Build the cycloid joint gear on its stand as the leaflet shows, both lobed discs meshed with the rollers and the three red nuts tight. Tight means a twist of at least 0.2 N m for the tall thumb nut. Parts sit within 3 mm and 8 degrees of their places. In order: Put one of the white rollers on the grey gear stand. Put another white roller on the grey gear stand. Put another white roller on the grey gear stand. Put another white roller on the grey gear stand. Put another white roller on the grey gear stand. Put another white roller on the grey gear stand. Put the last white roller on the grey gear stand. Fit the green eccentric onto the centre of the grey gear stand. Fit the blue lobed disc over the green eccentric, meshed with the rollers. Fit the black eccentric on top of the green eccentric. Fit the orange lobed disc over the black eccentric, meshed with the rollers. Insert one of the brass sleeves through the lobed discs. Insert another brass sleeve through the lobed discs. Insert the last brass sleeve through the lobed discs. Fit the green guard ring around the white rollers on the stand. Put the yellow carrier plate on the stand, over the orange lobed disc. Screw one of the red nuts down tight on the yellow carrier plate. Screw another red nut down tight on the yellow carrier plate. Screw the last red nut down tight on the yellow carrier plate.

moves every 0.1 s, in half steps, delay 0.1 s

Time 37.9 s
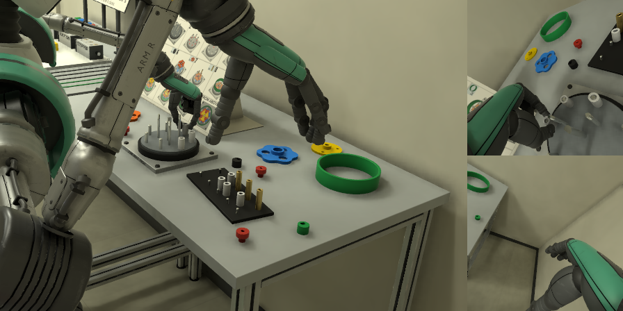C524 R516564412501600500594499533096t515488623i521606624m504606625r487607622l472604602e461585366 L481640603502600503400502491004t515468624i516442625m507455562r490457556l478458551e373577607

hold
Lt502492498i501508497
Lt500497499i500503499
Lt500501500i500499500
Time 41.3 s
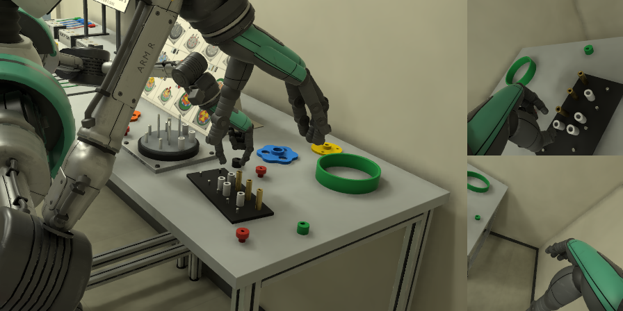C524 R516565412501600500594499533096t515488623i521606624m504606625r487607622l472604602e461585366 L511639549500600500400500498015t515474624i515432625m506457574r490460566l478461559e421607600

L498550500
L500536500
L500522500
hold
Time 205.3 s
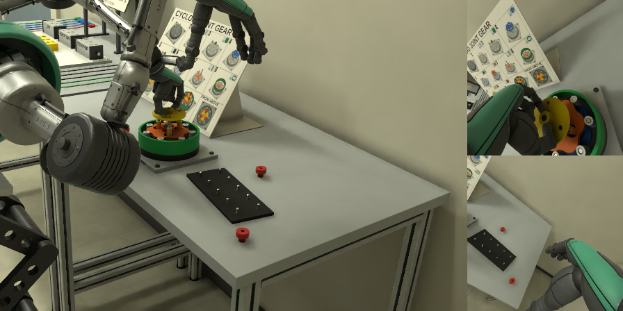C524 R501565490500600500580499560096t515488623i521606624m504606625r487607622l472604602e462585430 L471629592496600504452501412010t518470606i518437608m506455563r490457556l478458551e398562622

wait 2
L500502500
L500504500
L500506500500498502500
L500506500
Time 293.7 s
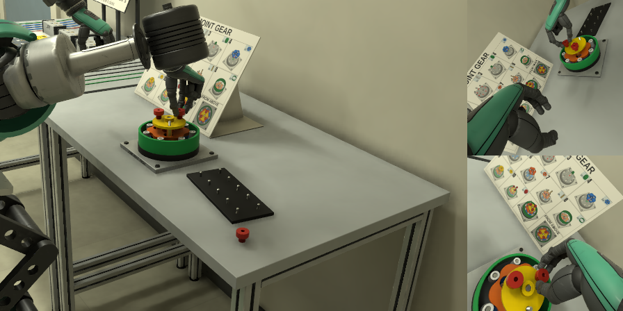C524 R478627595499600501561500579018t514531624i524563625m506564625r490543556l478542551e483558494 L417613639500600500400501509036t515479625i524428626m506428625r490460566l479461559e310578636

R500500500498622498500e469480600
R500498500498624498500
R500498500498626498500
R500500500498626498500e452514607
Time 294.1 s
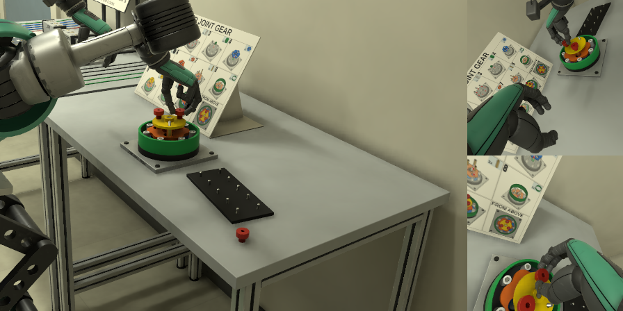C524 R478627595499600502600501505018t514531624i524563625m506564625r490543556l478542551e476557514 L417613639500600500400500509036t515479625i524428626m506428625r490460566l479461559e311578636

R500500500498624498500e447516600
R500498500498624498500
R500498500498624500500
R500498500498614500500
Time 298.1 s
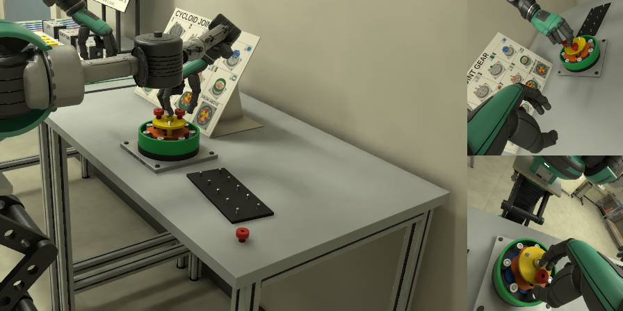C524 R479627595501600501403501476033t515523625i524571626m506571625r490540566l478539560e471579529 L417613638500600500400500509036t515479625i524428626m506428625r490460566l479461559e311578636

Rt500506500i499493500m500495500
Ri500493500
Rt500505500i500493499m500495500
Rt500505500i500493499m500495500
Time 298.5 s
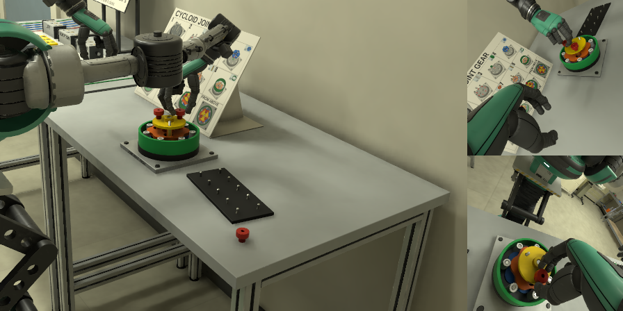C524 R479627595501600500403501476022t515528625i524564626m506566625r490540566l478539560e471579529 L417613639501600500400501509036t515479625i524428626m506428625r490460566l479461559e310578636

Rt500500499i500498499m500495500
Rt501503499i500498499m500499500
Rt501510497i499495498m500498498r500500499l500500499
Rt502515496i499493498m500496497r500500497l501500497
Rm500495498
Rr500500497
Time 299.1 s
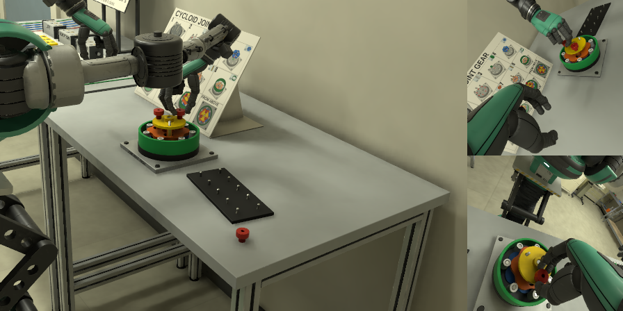C524 R479627595501600500403501476019t515530624i524563625m506564625r490540564l479539558e471579529 L417613639500600500400501509036t515479625i524428626m506428625r490460566l479461559e310578636

R500498498500518500500i498493498r500500497l501500498
R502500498500542500500l500500498e531496454
R502500498500576500500r500500497l500500498
R502500498500604500500i499492498m500494498r500500497l500500498
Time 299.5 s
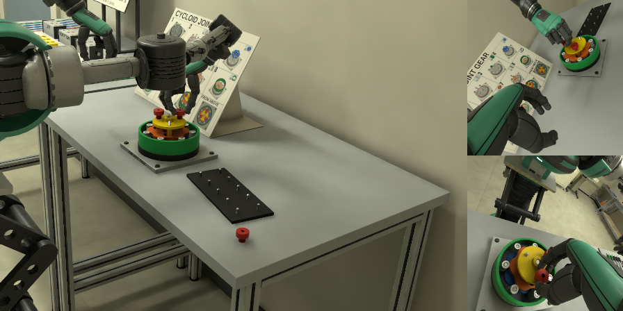C524 R479627595501600500400501495019t515530624i524563625m506564625r490540561l479539555e477578521 L417613639501600500400501509036t515479625i524428626m506428625r490460566l479461559e310578636

R501500496500620500500t502515496l500501498e554492370
R501500496502624500500t502516495i498490497m499493497r500501498l500501498
R500500498502618500500t502517495m499492497l500501498e524470387
R500500498502610502500e510454413
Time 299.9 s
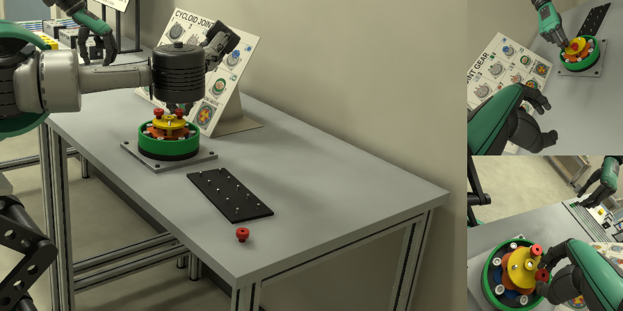C524 R478627595501600499428502569018t514531624i524563625m506565625r490540558l479540553e485575497 L417613639501600500400501509036t515479625i524428626m506428625r490460566l479461559e310578636

R500500498502602502500r499501499l500501499e498432439
R500500498502592500500
R500500498502584500500
R502500498502580500500t503516495r500502499
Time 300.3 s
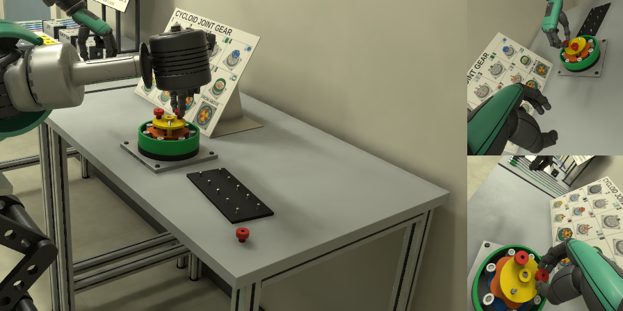C524 R478627595500600500488500599018t514531624i524563625m506564625r490541557l478541551e484562489 L417613639501600500400501509036t515479625i524428626m506428625r490460566l479461559e310578636

R502500498500580500500e487460510
R502500498500580498500e497496519
R502500498500586498500e501512530
R500500498500602498500
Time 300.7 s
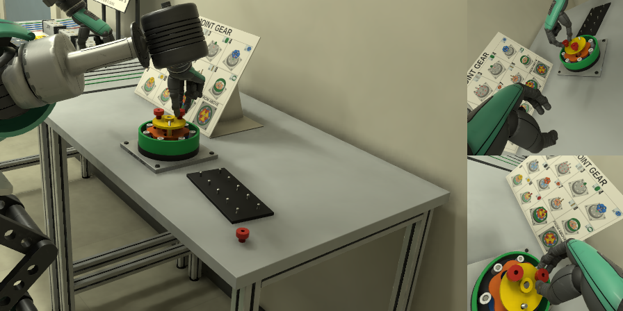C524 R478627595499600501542500591018t515531624i524563626m506564625r490543556l478542551e483559492 L417613639500600500400501509036t515479625i524428626m506428625r490460566l479461559e311578636

R500500500500618498500e479482584
R500500500498624498500
R502500500498624498500e463492607
R502500500498624498500
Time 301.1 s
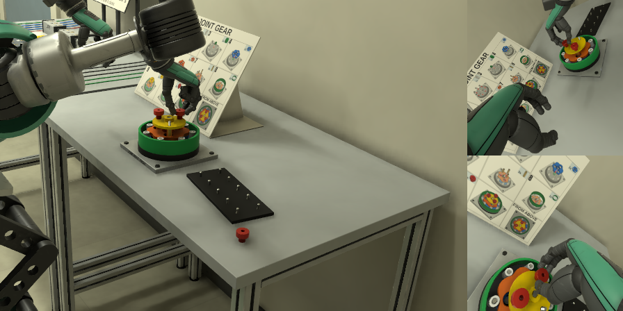C524 R478627595499600502594500533018t516531624i524563626m506564625r490543556l478542551e478557510 L417613639500600500400500509036t515479625i524428626m506428625r490460566l479461559e311578636

R500500498498624498500e450508603
R500500498500624500500
R500498500500622500500t500516495e452528583
R500498500500622500500
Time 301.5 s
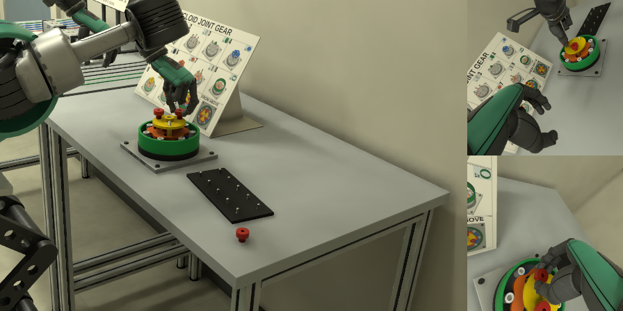C524 R478627595501600502586501449018t516530624i524563625m506563625r490543556l478542551e469560528 L417613639500600500400500509036t515479625i524428626m506428625r490460566l479461559e311578636

R500498500498608500500e466558556
R500500498498566500500
hold
hold
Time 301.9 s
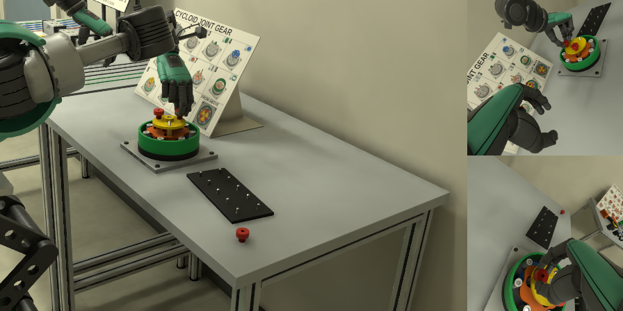C524 R478627596501600501540500408018t515530624i524563625m506563625r490543556l478542551e464568536 L417613639500600500400500509036t515479625i524428626m506428625r490460566l479461559e311578636

hold
R500498500502496500500t500511497i499493498m500496498
R502498500502492500500t500503500i500498500m500499500
R502498500500476500500t500499500i500501500m500501500
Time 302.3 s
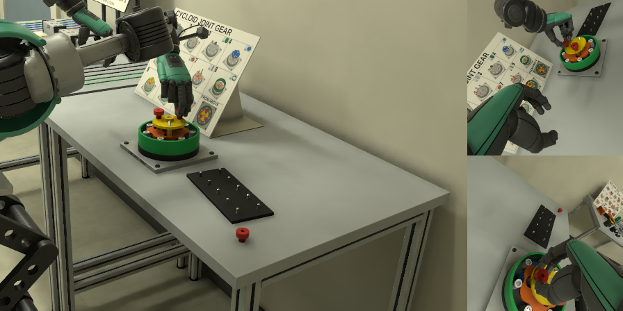C524 R478627596501600501541500409018t515530624i524563626m506564625r490543556l478542551e464568536 L417613639500600500400500509036t515479625i524428626m506428625r490460566l479461559e311578636

R500498500500454500500t500499500i500502500m500501500e509466480
R500500500502422500500t500498500i500502500m500502500e519448465
R500500500502394500500t500498500i500502500m500503500
R500498498500380500500t500495500i500506500m500506500r500499502l500499501
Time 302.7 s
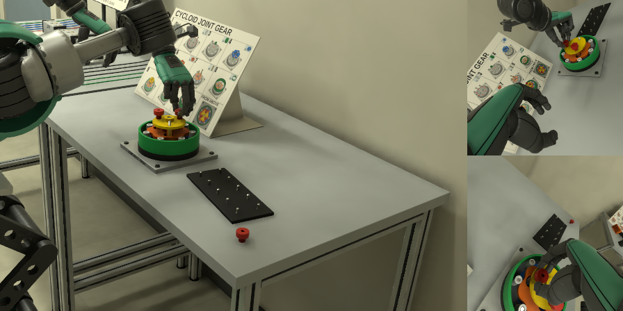C524 R478627596501600501573500432023t516528624i524565626m506566625r490543556l478542551e468560529 L417613639501600500400501509036t515479625i524428626m506428625r490460566l479461559e310577636

R499498496500378500500r500500504l500499504
R500498498500378500500m500503500r500499504l500499503
R498500498500376500500i499501500r500497504l501499505e541486402
R498500498500376500500r500498504l501499504
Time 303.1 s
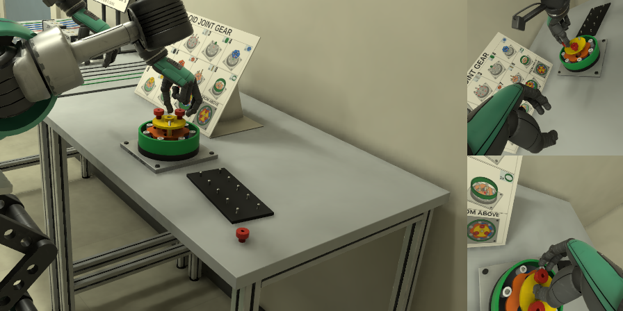C524 R478627595500600500599500512033t515523624i524571626m506571625r490542560l478540554e477556511 L417613638501600500400501509036t515479625i524428626m506428625r490460566l479461559e310578636

R499498496502378500500r500498504l501499504e534506393
R502496498502386502500t499499500r500500502l500500502
R502498498502392502500r500500502
R502502498500402502500l500500501
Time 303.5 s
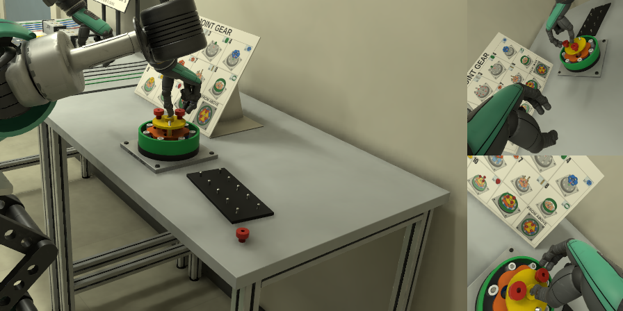C524 R477627595500600500558500582033t515523624i523571626m506571625r490540564l479539559e483559493 L417613638501600500400501509036t515479625i524428626m506428625r490460566l479461559e310578636

R504500499502410502500r500500502
R504500501502416502500
R506500499500418502500e508534499
R504498499500418502500
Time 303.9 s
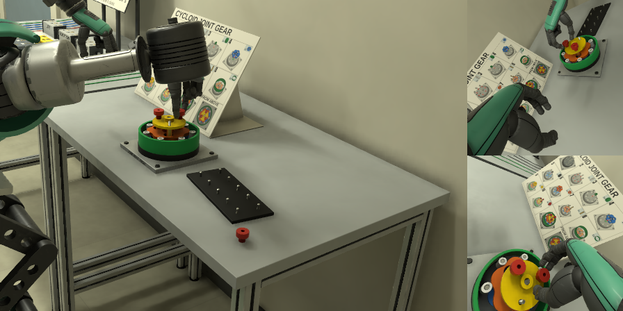C524 R477627595500600500498500600033t515523624i523571626m506571625r490540566l479539560e485566488 L417613639501600500400501509036t515479625i524428626m506428625r490460566l479461559e310578636

R502498500500418502500
R502500502500408502500
R502500500500392500500e494546576
R502500500500380502500
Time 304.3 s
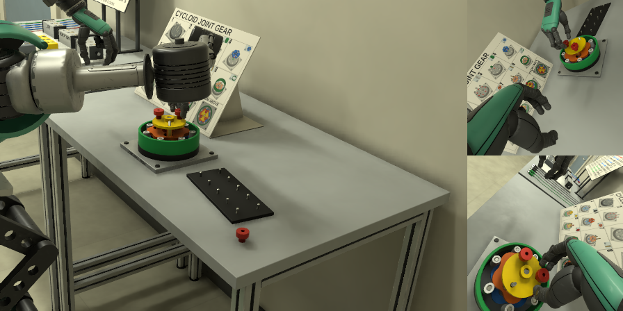C524 R478627595501600500441501581033t515523624i523571626m506571625r490540566l479539560e486576497 L417613638501600500400501509036t515479625i524428626m506428625r490460566l479461559e311578636

R500500502500376502500e467518623
R500502502498374500500
R500500502498376498500
R498498500498406498500
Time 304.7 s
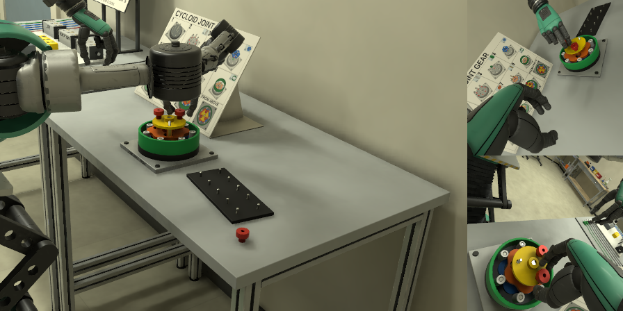C524 R479627595501600501400501507034t515523624i523571626m506571625r490540566l479539560e477579522 L417613639500600500400500509036t515479625i524428626m506428625r490460566l479461559e311578636

R498498500498452500500
hold
hold
hold
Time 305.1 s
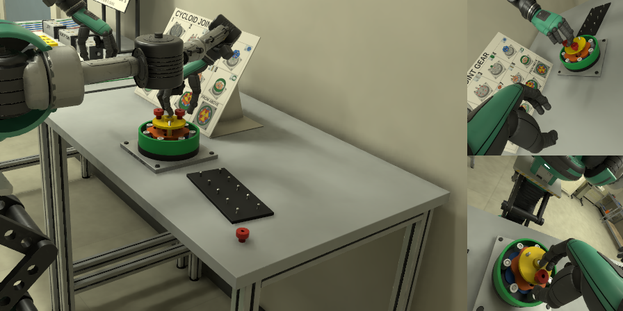C524 R479627595500600501403500475033t515523624i523571626m506571625r490540566l479539560e472579529 L417613639501600500400501509036t515479625i524428626m506428625r490460566l479461559e311578636

Rm501500501
hold
R500502500
R500502500
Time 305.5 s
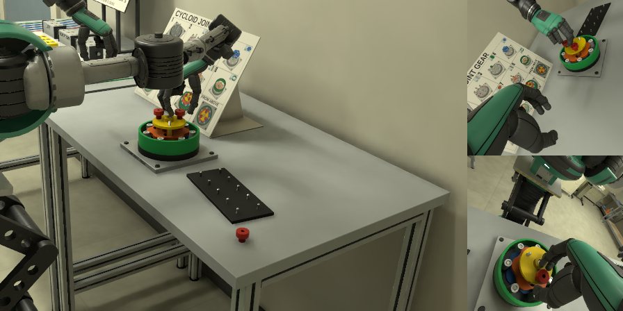C524 R479627595501600500403501476033t515523624i523571626m507571626r490540566l479539560e472579529 L417613639501600500400501509036t515479625i524428626m506428625r490460566l479461559e311578636

hold
R500502500500500498500
Rm500500499
Rt500504500i500495500m500496500
Rt500505500i500494500m500494500
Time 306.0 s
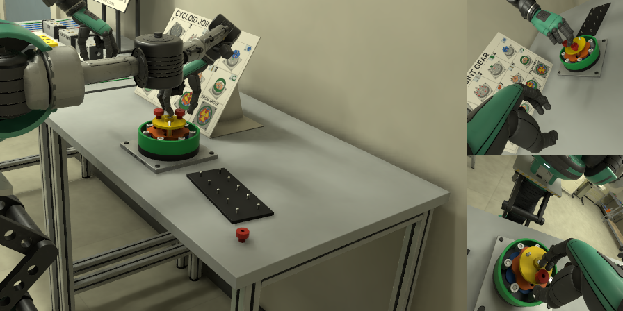C524 R479627595501600500403501476032t515523624i523570626m507570625r490540566l479539560e472579529 L417613639501600500400501509036t515479625i524428626m506428625r490460566l479461559e311578636

Rt500505500i500493500m500495500
Rt500505500i500493500m500494500
Rt500504500i500493500m500499500
Rt500502500i500498499
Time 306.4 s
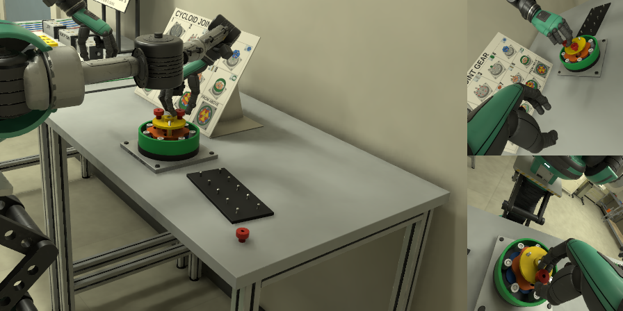C524 R479627595501600500403501476021t515528625i524563626m507565626r490540566l479539560e472579529 L417613638501600500400501509036t515479625i524428626m506428625r490460566l479461559e311578636

Rt501513496i499492497m499493497r500501498l500500499
Rt502523492i498488496m499487495r500500497l501500497
R500500500500506500500t502524491i498487495m499487494r500500497
R498498500500526500500i498486495m499486494r500500497l501501497e518494475
R498498500500552500500r500500497l501500497
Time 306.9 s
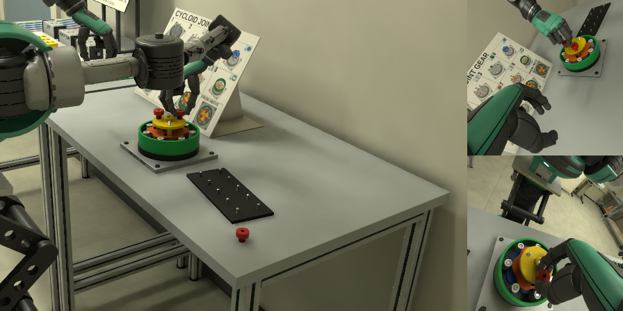C524 R479627595501600500402501482016t515531624i524560625m506564625r490540563l479539557e473579527 L417613639501600500400501509036t515479625i524428626m506428625r490460566l479461559e311578636

R500500500500582500500t502525491r500500497l500500498
R500500500502606500500t503528489i497486495m500484494r500500497l500500498e555496386
R500498500502618500500t503531487i496484494m500483493r500500497l500500498
R500500500502620500500t503532486m500482492l500501498e534474383
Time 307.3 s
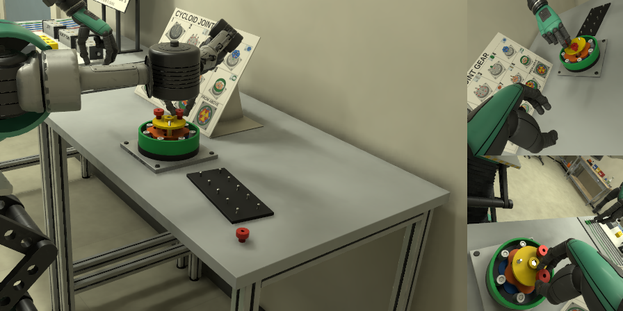C524 R478628595502600499412502548016t516531624i524560625m506564626r490540559l479540554e483578506 L417613638501600500400501509036t515479625i524428626m506428625r490460566l479461559e310577636

R500500500502618502500i496483493r500501498l500501498
R500500500502614500500e508444422
R502500500502602500500
R502500500502588500500r499501499l500501499e490426473
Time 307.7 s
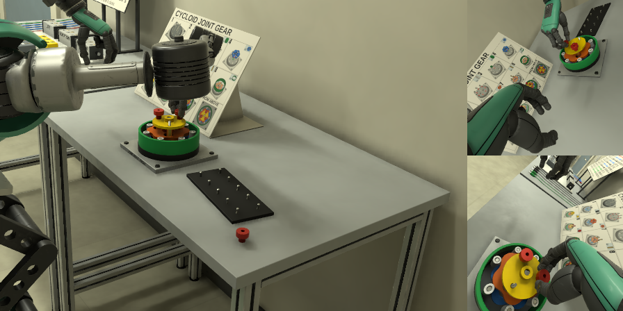C524 R477628595500600499471501596016t515531624i523560625m507564625r490541557l479541552e485568490 L417613639501600500400501509036t515479625i524428626m506428625r490460566l479461559e310578636

R502500500502582500500
R502500500500580500500
R504500499500580500500m498481491r500502499e485458519
R504500499500582498500e492484526
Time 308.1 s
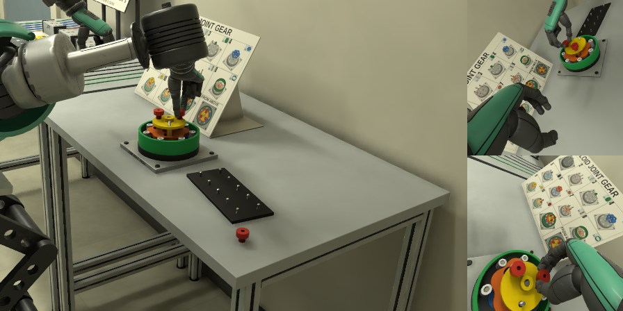C524 R477628595499600501526500597016t514532624i523560625m507564626r490542556l478542551e482556491 L417613639501600500400501509036t515479625i524428626m506428625r490460566l479461559e310578636

R504500499498594498500
R504500499498608500500
R504498499500618500500
R504498497500620498500e467488596
